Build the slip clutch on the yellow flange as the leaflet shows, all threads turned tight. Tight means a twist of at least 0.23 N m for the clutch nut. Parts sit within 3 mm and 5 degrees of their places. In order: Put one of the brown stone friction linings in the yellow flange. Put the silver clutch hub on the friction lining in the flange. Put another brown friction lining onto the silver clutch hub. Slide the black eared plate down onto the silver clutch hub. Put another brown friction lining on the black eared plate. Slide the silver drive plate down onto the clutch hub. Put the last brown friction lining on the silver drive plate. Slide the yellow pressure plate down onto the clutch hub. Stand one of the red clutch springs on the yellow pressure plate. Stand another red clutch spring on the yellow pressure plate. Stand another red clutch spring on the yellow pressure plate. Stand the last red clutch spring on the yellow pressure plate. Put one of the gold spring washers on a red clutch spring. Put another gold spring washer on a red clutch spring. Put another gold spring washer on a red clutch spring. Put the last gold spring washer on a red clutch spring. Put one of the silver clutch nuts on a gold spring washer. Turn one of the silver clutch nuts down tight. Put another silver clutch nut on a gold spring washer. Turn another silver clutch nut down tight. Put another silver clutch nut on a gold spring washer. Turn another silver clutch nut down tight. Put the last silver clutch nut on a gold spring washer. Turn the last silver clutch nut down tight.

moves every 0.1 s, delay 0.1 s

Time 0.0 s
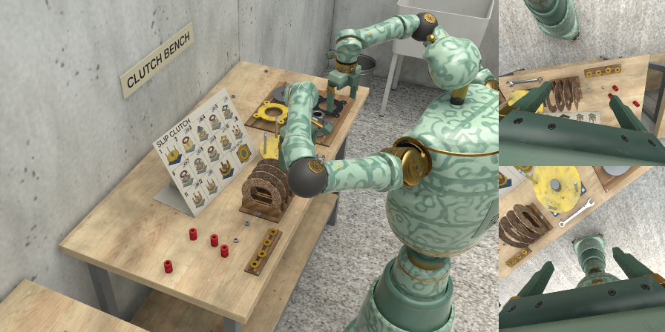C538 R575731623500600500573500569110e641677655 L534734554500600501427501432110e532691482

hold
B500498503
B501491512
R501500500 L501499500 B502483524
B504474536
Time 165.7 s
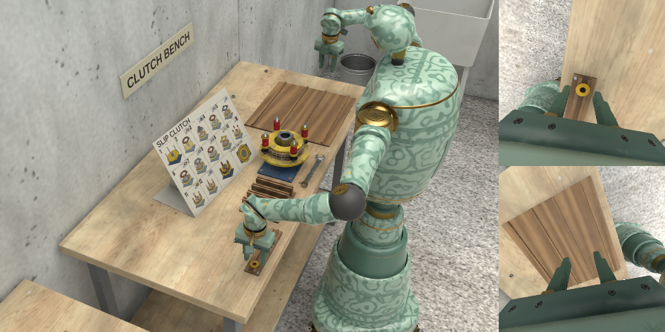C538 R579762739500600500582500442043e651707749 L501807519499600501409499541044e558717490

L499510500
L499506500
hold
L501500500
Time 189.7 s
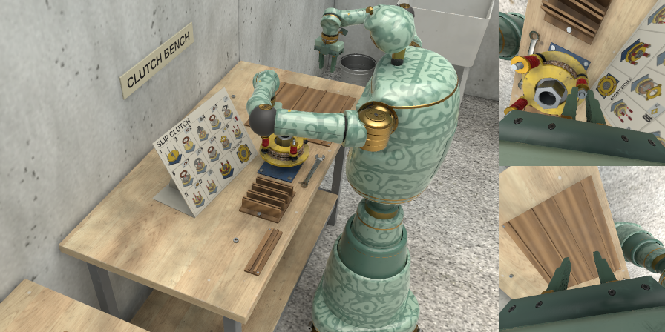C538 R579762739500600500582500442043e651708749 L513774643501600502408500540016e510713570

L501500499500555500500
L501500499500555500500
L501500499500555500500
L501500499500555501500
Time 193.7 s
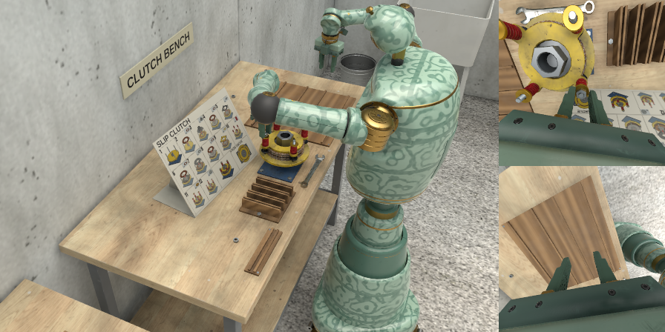C538 R579762739500600500582500442043e651708749 L514775643500600502447501415025e512699573

L500499499500445500500
L501499500501444500500
L501499500501451500500
L500500500500462500500
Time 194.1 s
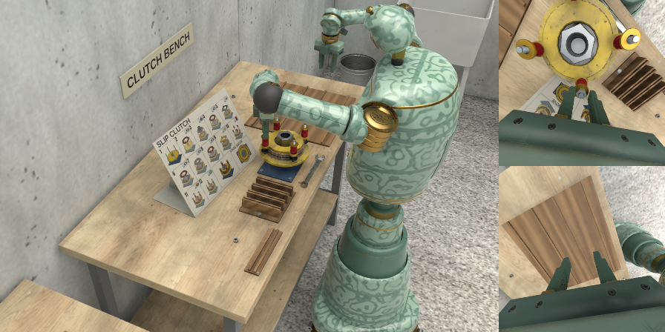C538 R579762739500600500582500442043e651708749 L514775643500600502525501403025e514692576

L500500500500476500500
L500499500500489500500
hold
hold
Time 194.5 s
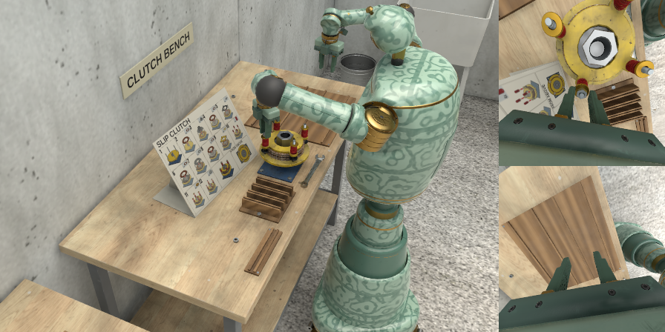C538 R579762739500600500582500442043e651708749 L514775644500600501552501415025e515690577

hold
L501500499500500500475
hold
hold
hold
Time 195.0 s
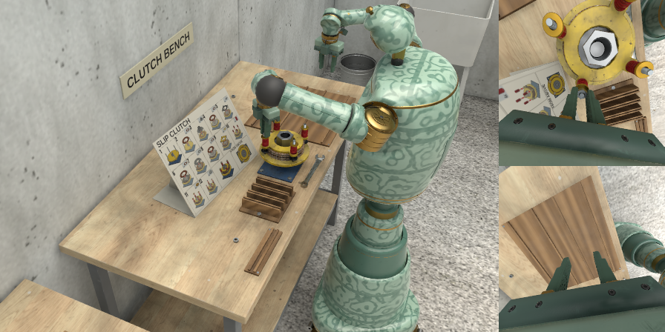C538 R579762739500600500582500442043e651708749 L514775644500600501552501415016e515690577

L500500499500506500500
L500500499500517500500
L500500499500531500500
L500500499500544500500
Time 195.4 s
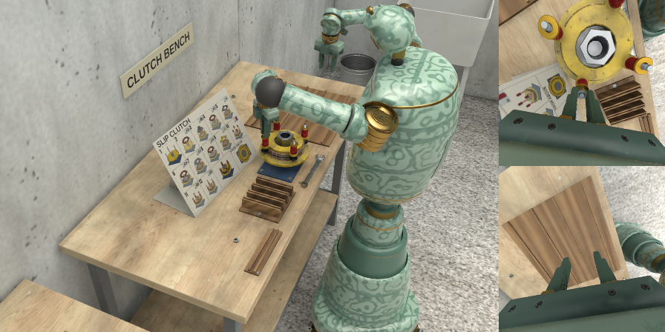C538 R579762739500600500582500442043e651708749 L514775644500600501537501407016e514692576

L500500499500552500500
L500500499500555500500
L500500499500554500500
L500500499500555500500
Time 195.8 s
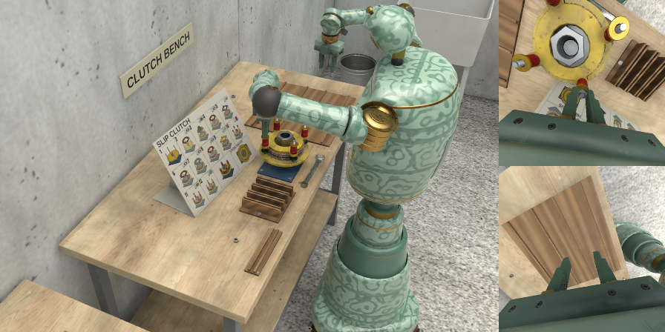C538 R579762739500600500582500442043e651708749 L513775644501600502464502407016e511700573

L500500499500555500500
L500500499500555500500
L500500499500555500500
L500500499500555500500
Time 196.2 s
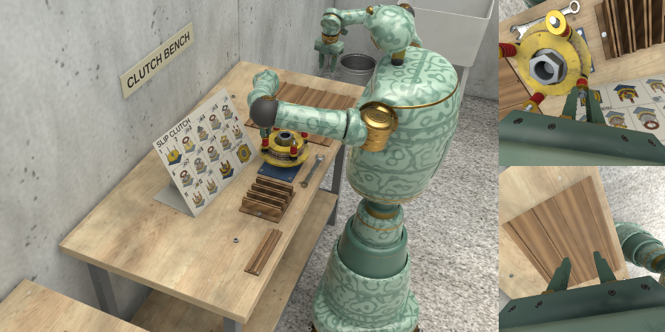C538 R579762739500600500582500442043e651708749 L513775643501600502407502462016e510707571

L500500499500554500500
L500500499500555501500
L501500499500555501500
L501500499500555500500
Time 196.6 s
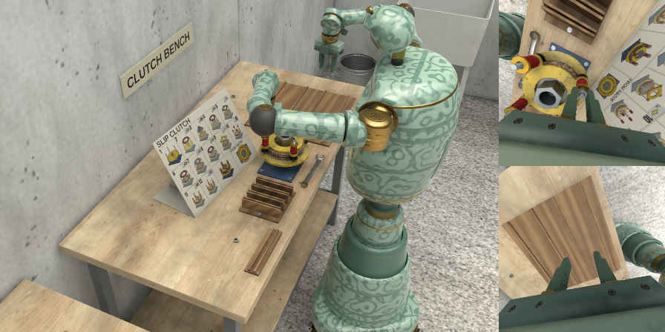C538 R579762739500600500582500442043e651708749 L513775643501600501408501540016e510713570

L501500499500555500500
L501500499500555500500
L501500499500555500500
L501500499500555500500
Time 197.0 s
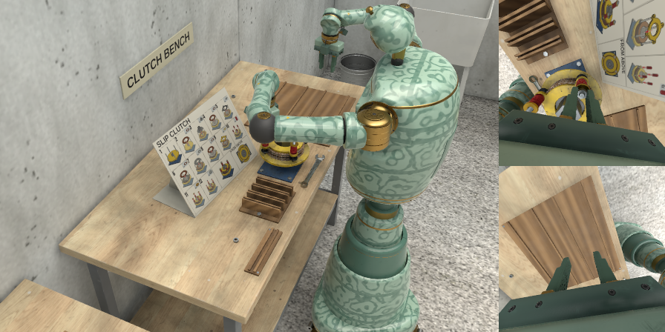C538 R579762739500600500582500442043e651708749 L513775643501600501466499594016e510720570

L501500499500555500500
L501500499500555500500
L501500498500555500500
L501500498500555500500
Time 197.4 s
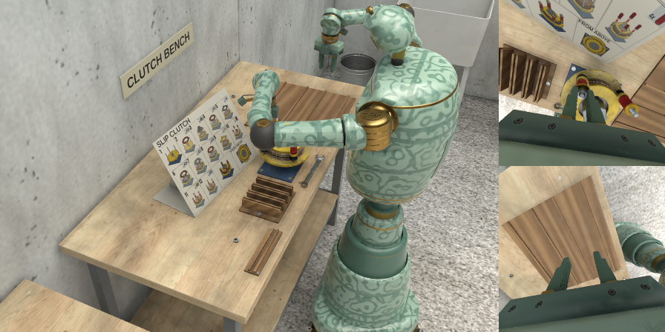C538 R579762739500600500582500442043e651708749 L513775643501600501544499590016e511726570

L501500498500555500500
L501500499500554500500e505519501
L501500498500549500500
L501500498501539500500
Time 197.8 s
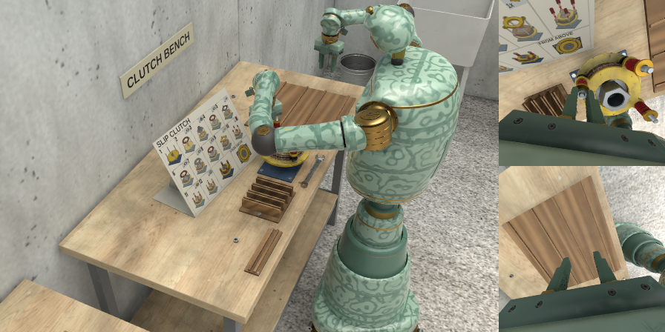C538 R579762739500600500582500442043e651707749 L513775643501600501595499532016e512733571

L501500498500525500510
L501500498500511500509
L501500499
L501500500500500500500
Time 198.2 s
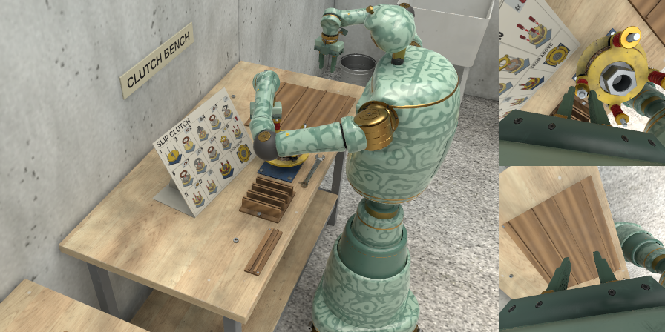C538 R579762739500600500582500442043e651707749 L513775643501600501600499502025e513735571

L501500501500494500500
L501500500500483500500
L500499499500469500500
L500499499500456500500
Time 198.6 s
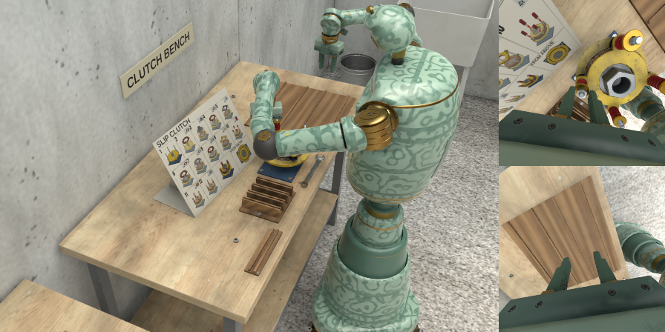C538 R579762739500600500582500442043e651707749 L513775643501600501598499519025e512733571

L500499500500449500500
L500499500500446500500
L500499500500445500500
L500499500500444500500
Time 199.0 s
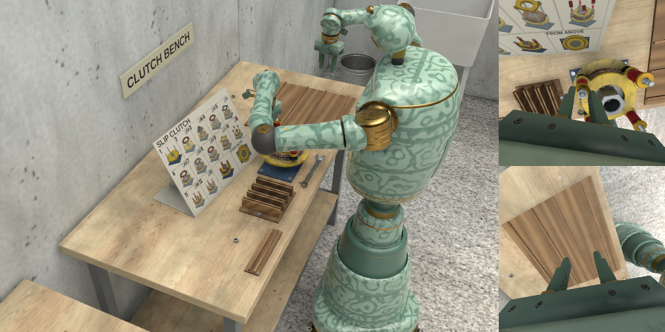C538 R579762739500600500582500442043e651707749 L513775643501600501560499580025e511726570

L500499500500445500500
L501500500500446500500
L501500500500446500500
L500499499500445500500e499489499
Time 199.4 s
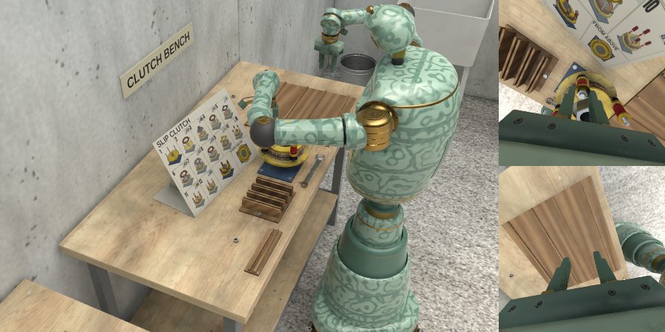C538 R579762739500600500582500442043e651707749 L513775643501600501483499599025e510719570

L500499499501445500500
L501499500501445500500
L500499500500446500500
L501500500500446499500
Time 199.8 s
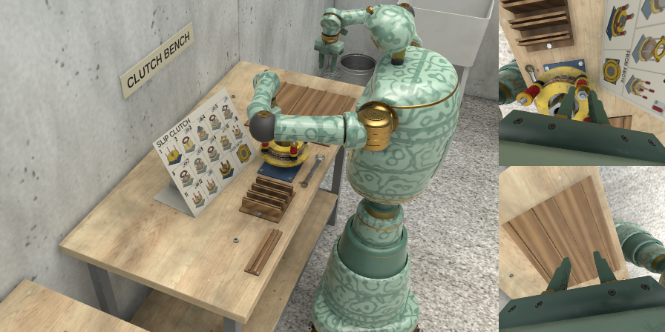C538 R579762739500600500582500442043e651708749 L513775643500600502417499556025e510713570

L501500500500446499500
L500499500500445500500
L500499499500445500500
L500499499500445500500
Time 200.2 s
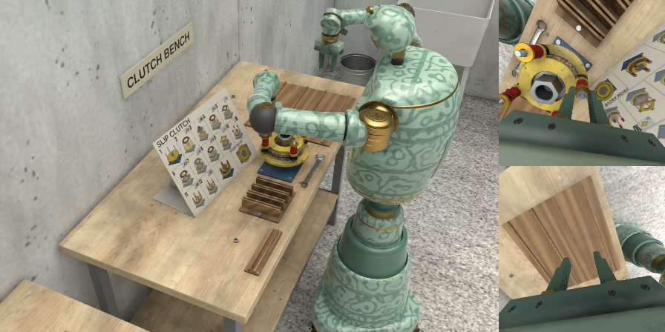C538 R579762739500600500582500442043e651708749 L513775643500600501402501479025e510707571

L501499500500445500500
L501499500500445499500
L500500500500445499500
L500499500500445500500
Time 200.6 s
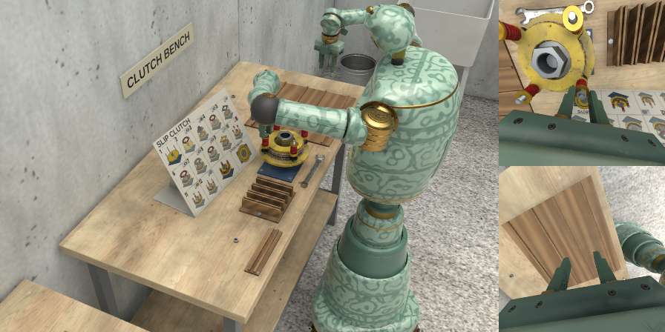C538 R579762739500600500582500442043e651708749 L514775643501600501448501415025e511700573

L500499499500446500500
L501499499500445500500
L501499500500452500500
L500499500500462500500
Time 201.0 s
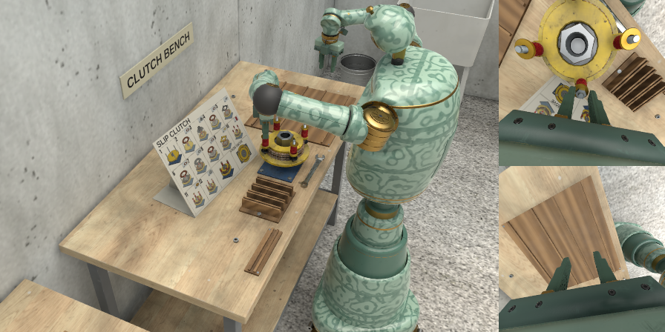C538 R579762739500600500582500442043e651708749 L514775643501600501524501403025e513693576

L500500500500476500500
L500500500500489500500
hold
hold
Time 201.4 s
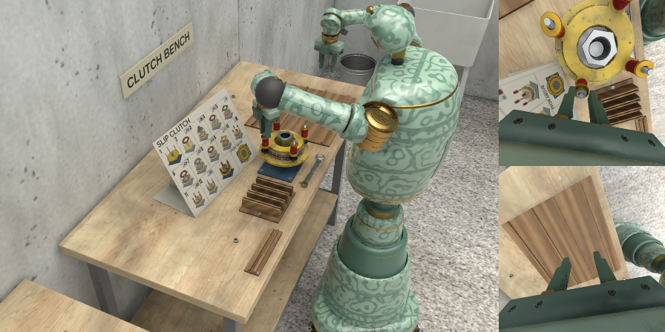C538 R579762739500600500582500442043e651708749 L514775643501600501552500415025e514691577

L500499499500501500475
hold
hold
hold
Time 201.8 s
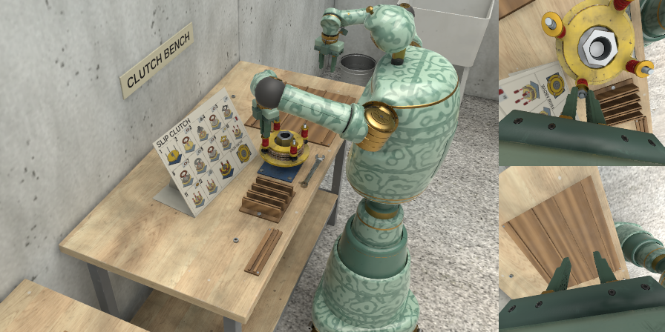C538 R579762739500600500582500442043e651708749 L513775644501600501551500414016e514691576

L501500499500502501500
L501500499500511500500
L501500499500523500500
L501500499500537500500
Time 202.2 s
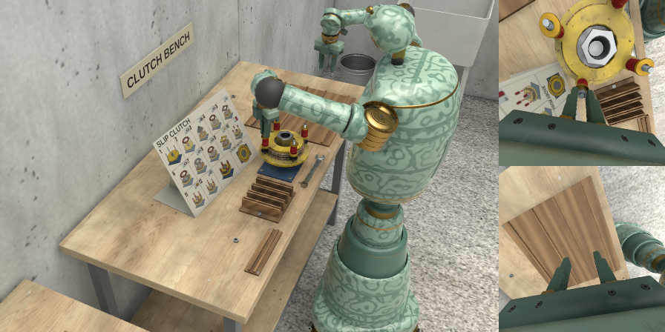C538 R579762739500600500582500442043e651708749 L513775644501600501542501409016e514692576

L501500499500549500500
L501500499500554500500
L501500498500555500500
L501500498500555500500
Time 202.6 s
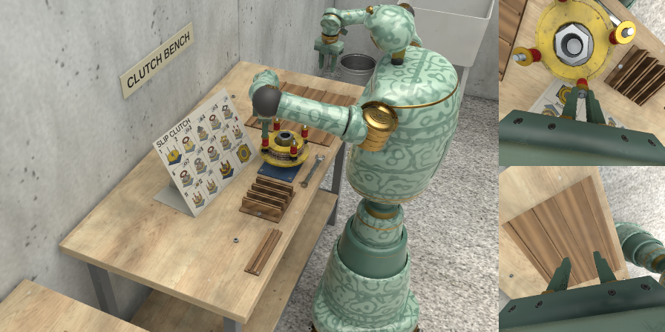C538 R579762739500600500582500442043e651708749 L513775644500600501473501404016e512699573

L501500498500555500500
L501500498500555500500
L501500498500555500500
L501500498499554500500
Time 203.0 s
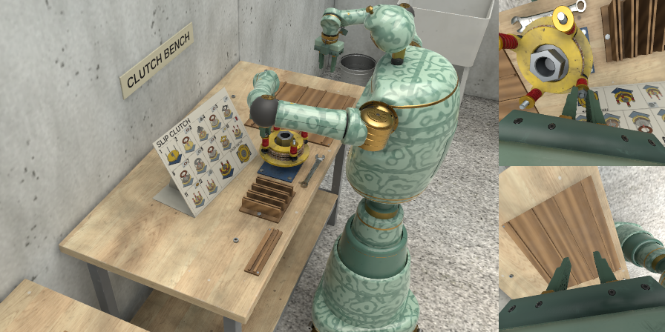C538 R579762739500600500582500442043e651708749 L513775644501600502412501453016e510707571

L501500498499554501500
L501500498500555501500
L501500498500556500500
L501500498500555500500
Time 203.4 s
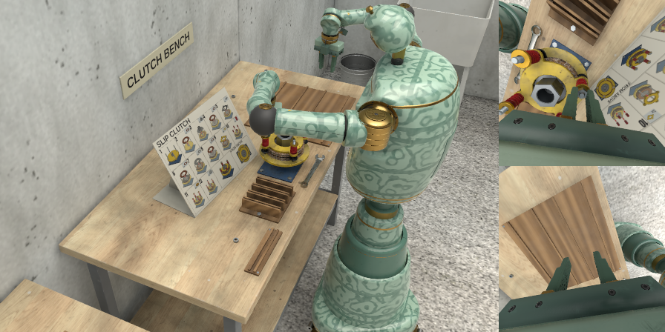C538 R579762739500600500582500442043e651708749 L513775644500600502405500531016e510713570

L500500498500555500500
L500500498499555501500
L500500498500554501500
L500500498500555501500
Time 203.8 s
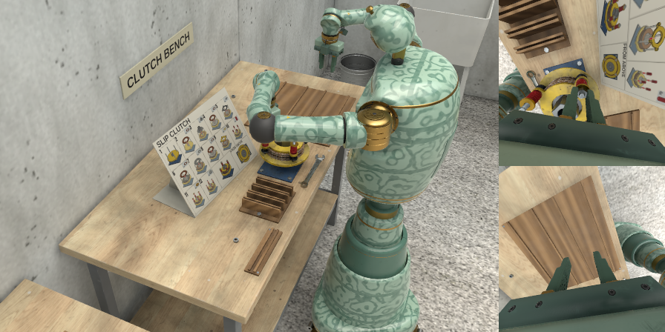C538 R579762739500600500582500442043e651708749 L513775643501600502457499590016e510719570

L500500498500555500500
L500500498500555500500
L500500498500555501500
L500500499500555501500
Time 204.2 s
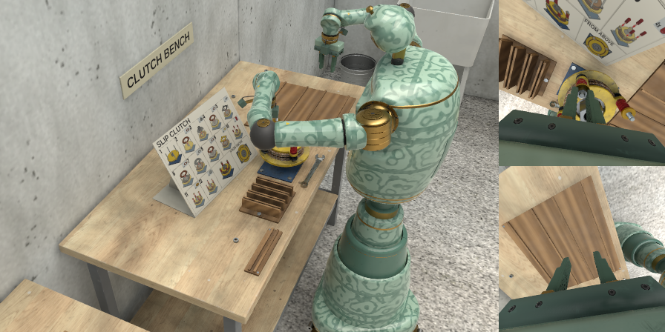C538 R579762739500600500582500442043e651708749 L513775643501600502534498594016e511725570

L500500499500556501500
L500500499500556501500e504518503
L500500499500552501500
L501500499500543501500
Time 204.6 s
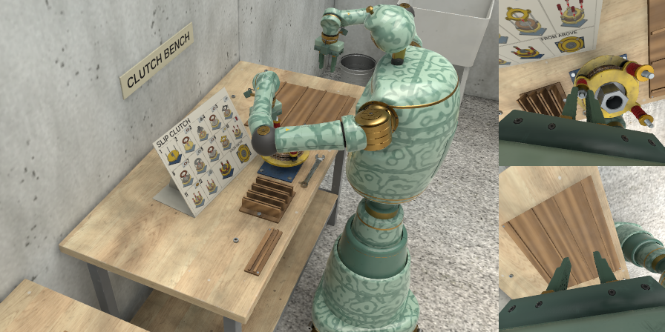C538 R579762739500600500582500442043e651708749 L513775643501600502592498540016e512732570

L501500499500532501510
L501500499500517500509
L501499499500506500500
L500499500
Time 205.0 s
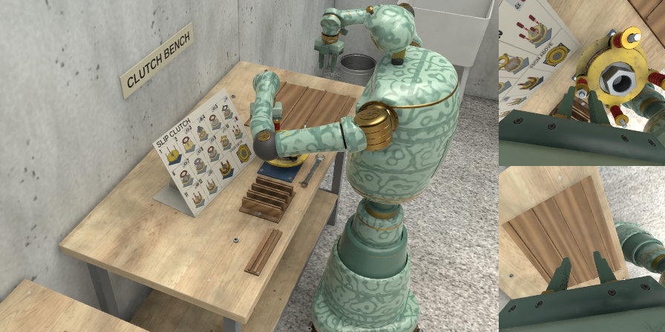C538 R579762739500600500582500442043e651708749 L513775643501600502600499502025e513734571

L500500500500498501500
L500500500500488500500
L500499500500477500500
L500499500500462500500
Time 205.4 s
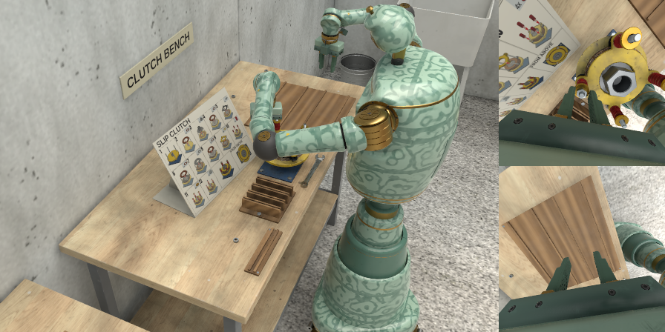C538 R579762739500600500582500442043e651708749 L513775643501600502599499513025e512733571

L501500499500451500500
L501500499500446500500e497487498
L500499499500445500500
L500499500500445500500
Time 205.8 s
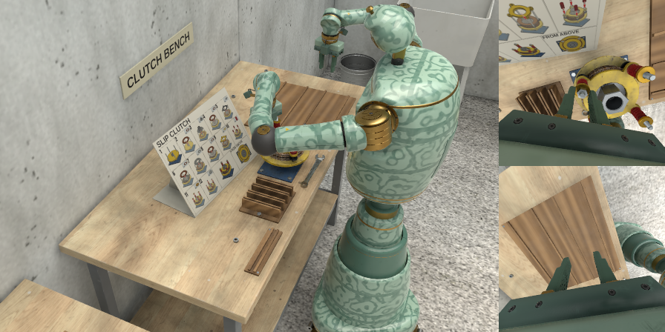C538 R579762739500600500582500442043e651708749 L513775643500600501567499574025e511727570

L500499500500445500500
L501499500500446500500
L501499500501446500500
L500500500501445500500
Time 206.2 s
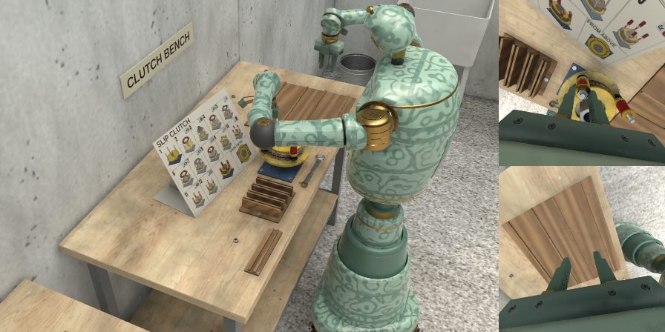C538 R579762739500600500582500442043e651708749 L513775643500600501493499600025e510720570

L500500499500446499500
L500499499500446499500
L500499500500445500500
L501499500500445500500
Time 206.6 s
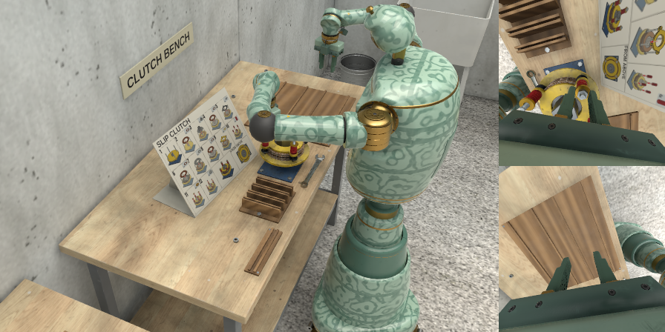C538 R579762739500600500582500442043e651708749 L513775643501600501423500564025e510714570

L501500500500446500500
L501500500500446500500
L500499500501445499500
L500499500501446499500
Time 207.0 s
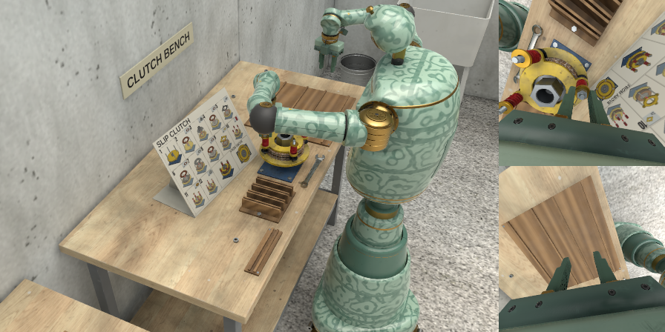C538 R579762739500600500582500442043e651707749 L514775643500600501401500489025e510707571

L500499499500446500500
L500499499500446500500
L501499500500445500500
L501500500500445500500
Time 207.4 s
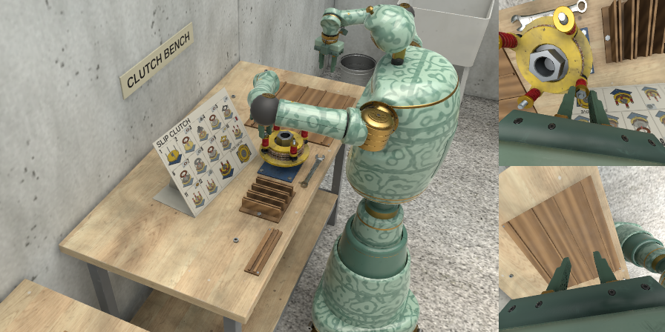C538 R579762739500600500582500442043e651708749 L513775643500600501439501421025e511700573

L500499500500445500500
L500499499501445500500
L500499499501448500500
L501500499500457499500
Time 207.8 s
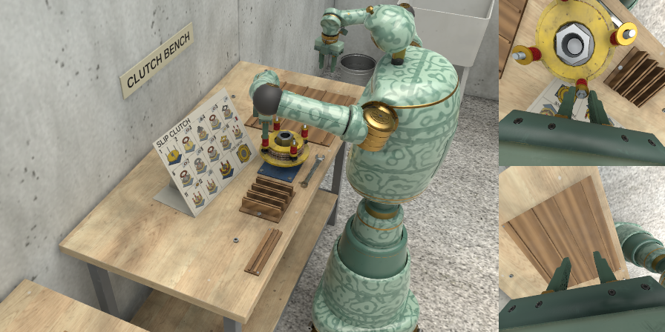C538 R579762739500600500582500442043e651708749 L514775643500600501515501401025e513693575

L501500500500468499500
L500499500500483500500
L500499500
hold
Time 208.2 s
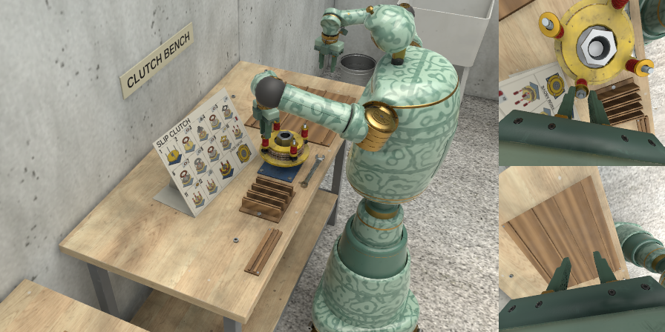C538 R579762739500600500582500442043e651707749 L514775643501600501552501414025e514690577

hold
L500500500500500500475
hold
hold
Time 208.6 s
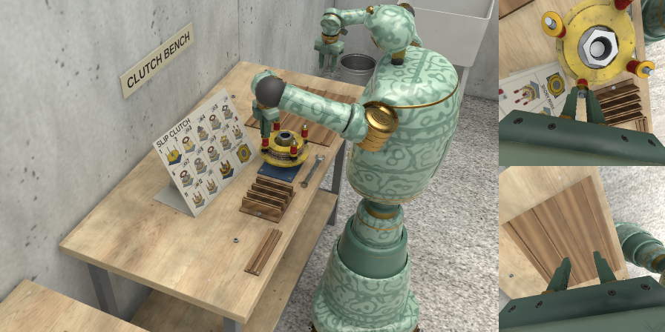C538 R579762739500600500582500442043e651707749 L513775644501600501552501414016e514690577

hold
L501499499500507500500
L501499499500520500500
L501499499500534500500
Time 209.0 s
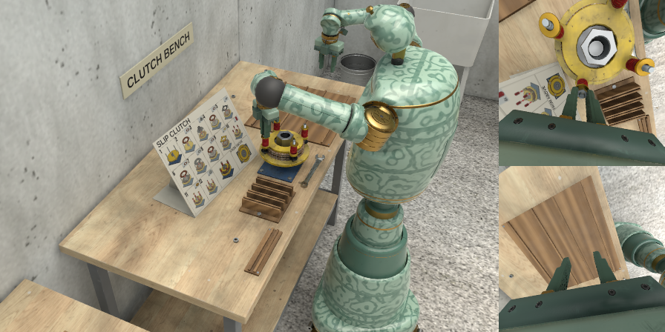C538 R579762739500600500582500442043e651708749 L513775644501600501540501408016e514692576

L501499499500545500500
L501499498500551500500
L501499498500553500500
L501499498500554500500
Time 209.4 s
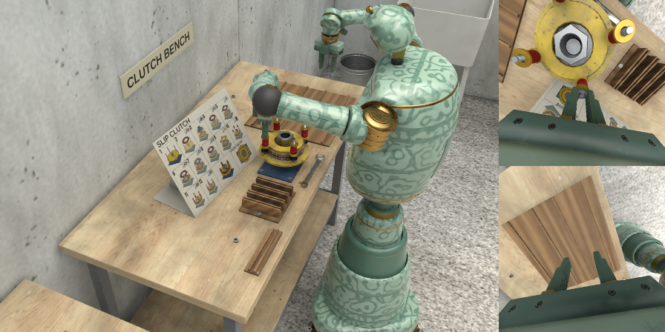C538 R579762739500600500582500442043e651708749 L513775644501600501472501404016e512698573

L501499498500554500500
L501500498500553500500
L501500498500554500500
L501500498500554501500
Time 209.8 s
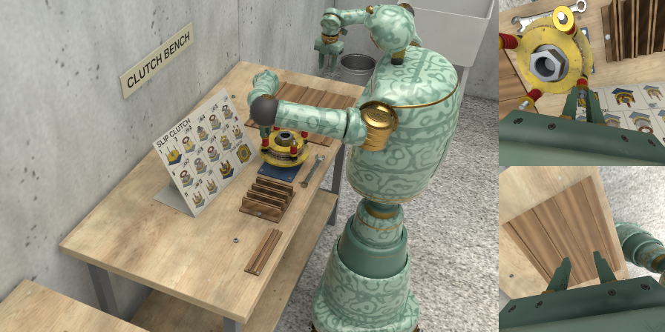C538 R579762739500600500582500442043e651707749 L513775644501600502412502453016e510705572

L501500498500554501500
L501500498500554500500
L501500498500553500500
L501500498500554500500
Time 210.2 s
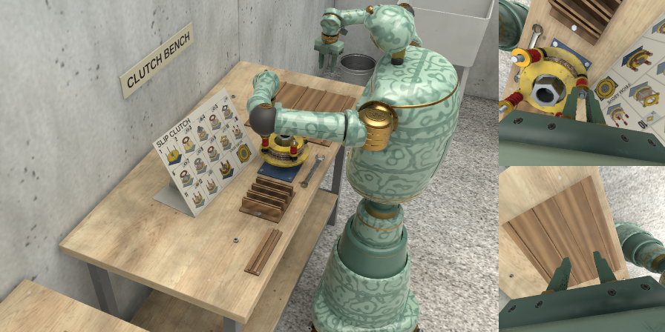C538 R579762739500600500582500442043e651708749 L513775644501600502404500528016e510712570

L500500498500554501500
L500500498500553501500
L500500498500554501500
L500500498500554501500
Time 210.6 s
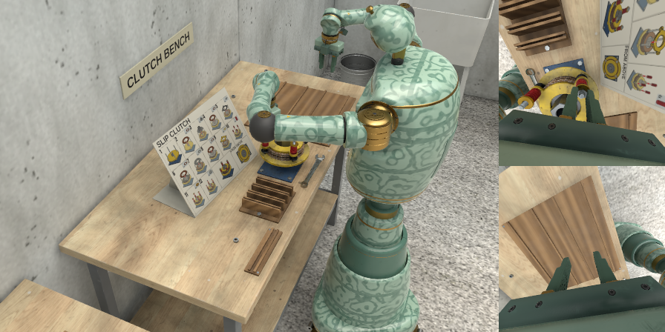C538 R579762739500600500582500442043e651708749 L513775643501600502452499588016e510718570

L500500498500554501500
L500500498500551501500
L500500498500548501500
L500500499500542501500
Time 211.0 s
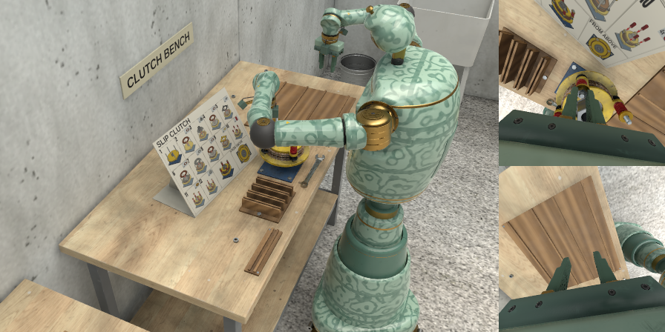C538 R579762739500600500582500442043e651708749 L513775643501600502524498597016e511724570

L500500499500534501500e502513501
L500500499500526500500
L500500499500519500500
L500500499500513501500
